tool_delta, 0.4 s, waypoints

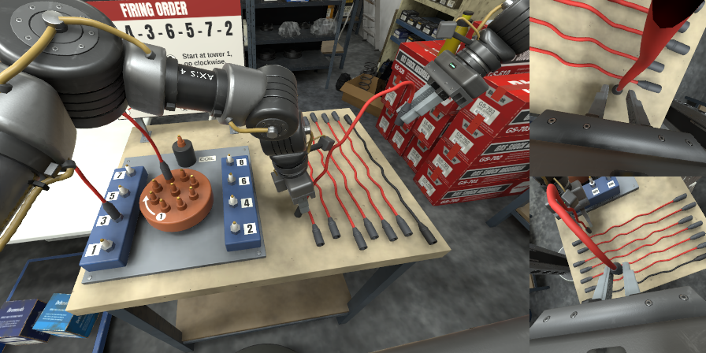R 304 288 445, -56 83 2, 2 0 100, 18. L 86 458 338, 26 97 1, 23 -5 -97, 32. Base. Head -10 48. Camera 513, 0 74 67, 100 0 0

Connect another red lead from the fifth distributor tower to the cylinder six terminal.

R500499500500500500482 L500501521500500500500 B500500500
